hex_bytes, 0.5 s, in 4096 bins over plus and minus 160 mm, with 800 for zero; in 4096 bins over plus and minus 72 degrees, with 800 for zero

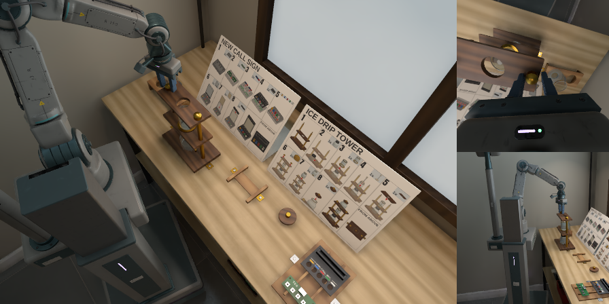R -210 820 790, 0 100 0, -85 0 53, 35. Base. Camera 1095, -1 84 54, 100 1 0

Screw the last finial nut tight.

7FA7FC7EE7FE7FE1D1AE4800800800
